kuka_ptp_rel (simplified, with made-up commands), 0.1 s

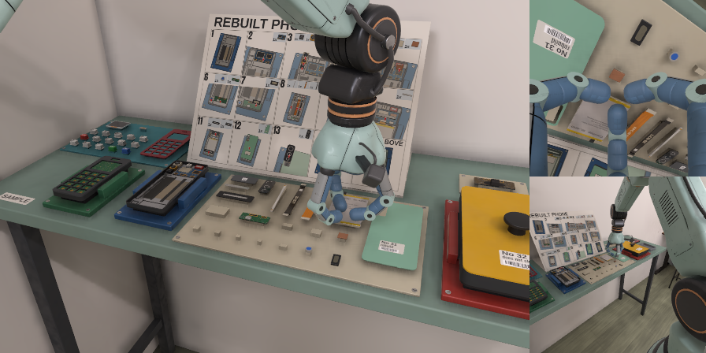R joints 24 29 89 5 53 -121, 480 -219 42, 1 0 -100, -6 100 0, 14, tips 0 -16 132, 13 7 132, -13 7 132. Torso joints 211. Camera -39 -345 397, 79 38 -48, 42 -91 -2

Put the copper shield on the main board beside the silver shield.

PTP_REL {A1 -0.07, A2 0.64, A3 0.17, A4 0.05, A5 -0.82, A6 -0.03}
GRIP(15.3)
